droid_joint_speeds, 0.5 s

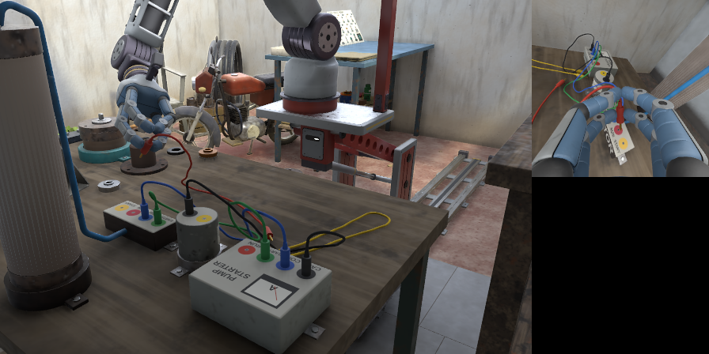R joints 12 41 109 97 58 -83, 927 82 169, 52 75 -41, 84 -36 40, 0, tips 18 -4 146, 18 8 147, -18 12 147, -18 -13 146. Torso joints 421. Camera 1405 703 395, -73 -57 -38, -61 80 -1

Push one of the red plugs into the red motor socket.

[-0.04, 0.26, 0.03, 0.74, 0.32, -0.09, 1.00, 0.000, 0.000, 0.000, 0.000, 0.002, 0.001, 0.000, 0.000, 0.000, 0.000, 0.000, 0.000, 0.000]
